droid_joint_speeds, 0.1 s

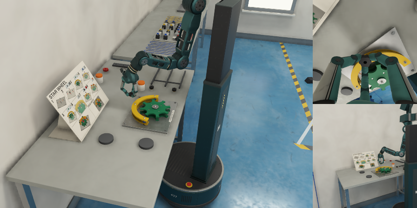R joints -58 6 107 -14 -76 -160, 310 313 106, 0 -1 -100, -81 -59 0, 21, tips 0 -18 152, 17 10 152, -17 10 152. Torso joints 820. Base. Camera -520 1584 1053, 38 -74 -56, -88 -47 2

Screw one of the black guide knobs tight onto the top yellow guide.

[-0.21, -0.02, 0.11, 0.02, -0.07, -0.07, 0.96, 0.000, 0.000, 0.000, 0.000, 0.000, 0.000, 0.000, 0.000, 0.000, 0.000, 0.000, 0.000, 0.00]
